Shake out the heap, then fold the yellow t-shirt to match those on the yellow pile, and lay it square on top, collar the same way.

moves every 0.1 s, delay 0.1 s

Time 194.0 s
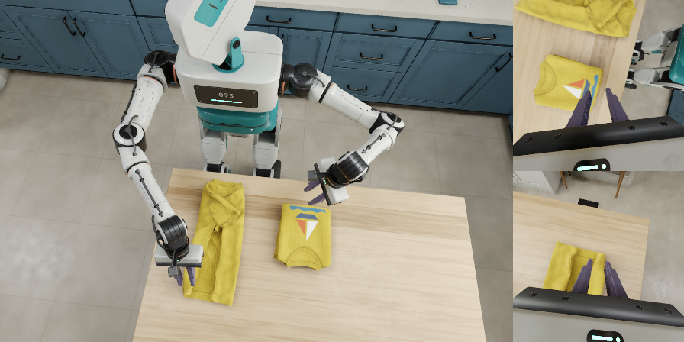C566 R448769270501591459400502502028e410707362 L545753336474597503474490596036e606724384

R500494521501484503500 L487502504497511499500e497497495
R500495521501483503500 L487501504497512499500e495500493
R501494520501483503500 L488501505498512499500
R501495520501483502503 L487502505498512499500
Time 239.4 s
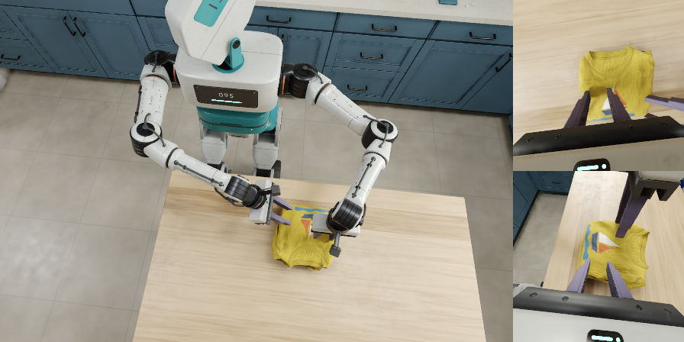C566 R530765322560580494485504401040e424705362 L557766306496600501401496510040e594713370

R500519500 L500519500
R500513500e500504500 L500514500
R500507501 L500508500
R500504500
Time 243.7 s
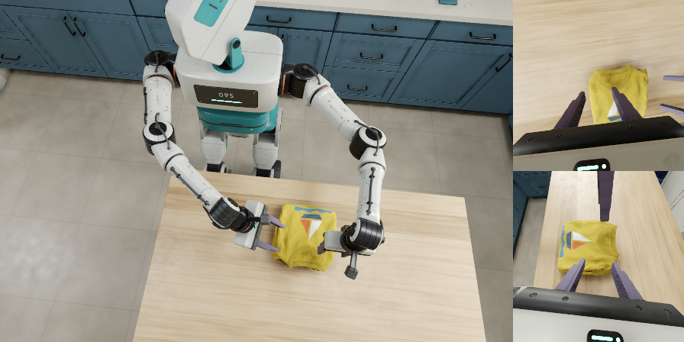C566 R519754303555583494470513405064e431703363 L561754292490599501401490510064e584708362

R478485514507508506506 L520485516500500504506e518494514
R479487514506510507500 L519487516500500504500
R480488515506511508505 L518488516501500504505
R481489515506511508500 L517489516501500503500
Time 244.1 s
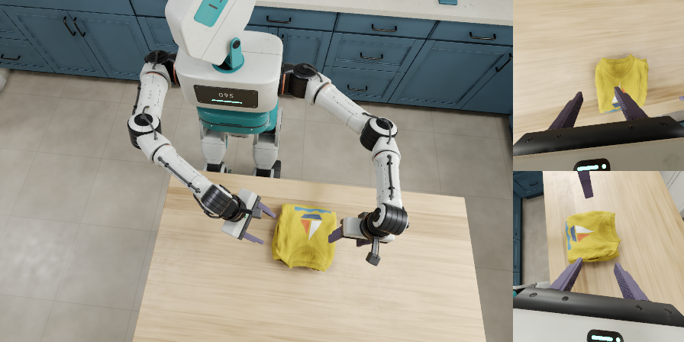C566 R510748308548588495458518411077e424695364 L569748298485599501402485510077e592706368

R480490515506511508505 L518490516501500503505
R480492517506511509500 L518491517501500504500
R481492517506510508503e496483507 L516492517501500504503
R485494514505508506500e497486506 L513495514501500503500
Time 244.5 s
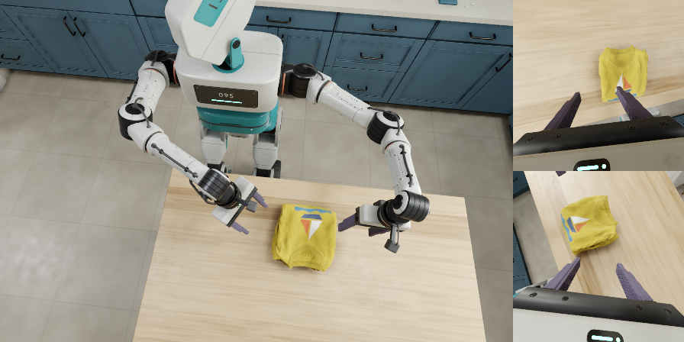C566 R500743315534594495439518423087e420687367 L578743307479598502403479509087e597706374

R488497510504506505500 L509497510
R493499505 L505499505500500501500
R498500501501501501500
hold
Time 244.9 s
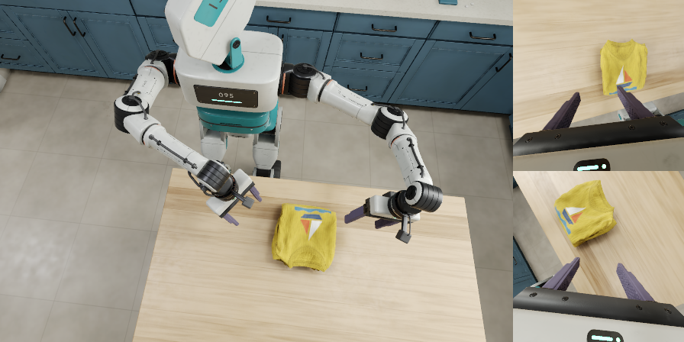C566 R495741320527596498431518430090e419683369 L582741311476597503403476509090e601707378

hold
R501503498499498499497 L499503500500504499500
R503505496498497499493 L499506500499508499500
R504508493498496498500 L498509499498511499500
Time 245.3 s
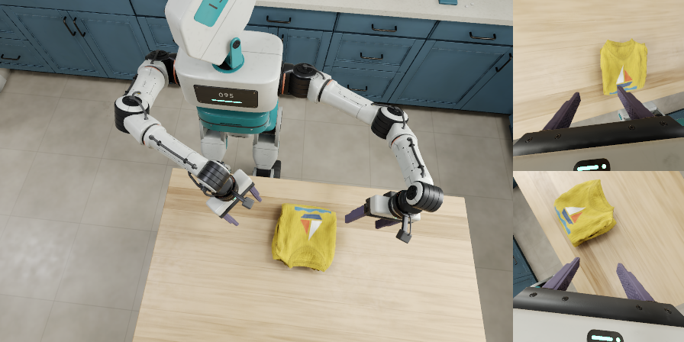C566 R495741320527596498432518429090e419683368 L582741311476597503404476512090e601707378

R505510491497494498489 L499510499497514499497
R504511490497493498500 L498510499496516499500
R505511490496494497495 L498511499497516499500
R505511491496494497500 L498511499497516499500
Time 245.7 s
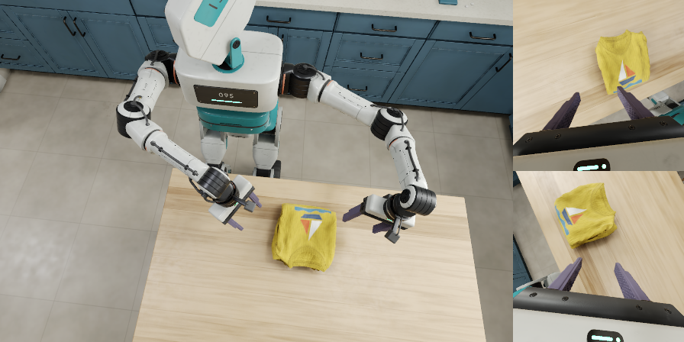C566 R497745317529595497437517424079e420687367 L582745311478597504407478529090e601708378

R504511492497494498495 L498511499497516499500
R504510492497494498500 L498510499497516499500
R504510492496494497496 L498510499497516499496
R504510492496494497500 L498510499497516499500e501500501
